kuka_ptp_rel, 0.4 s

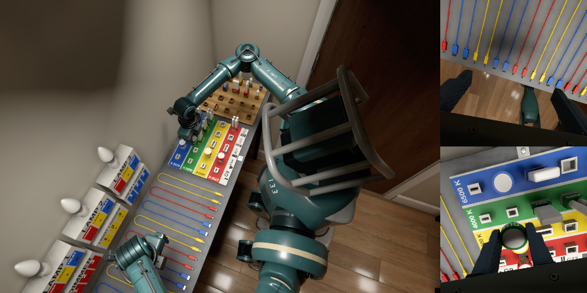R joints 97 40 -101 102 95 -83 67, 459 -166 127, -1 0 -100, -11 -99 0, 33. L joints -26 126 28 114 119 -76 37, 394 314 234, 0 0 -100, 0 -100 0, 110. Torso joints 420. Base. Camera 169 322 1045, 16 -46 -87, -96 -27 -4

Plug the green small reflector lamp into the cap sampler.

R: PTP_REL {A1 -4.38, A2 -0.94, A3 -1.60, A4 -0.91, A5 -4.00, A6 3.73, A7 0.62}
R: GRIP(0.0)
L: PTP_REL {A1 -0.08, A2 -0.09, A3 -0.08, A4 0.03, A5 -0.12, A6 0.11, A7 -0.03}
SET_torso({t1 0.8})
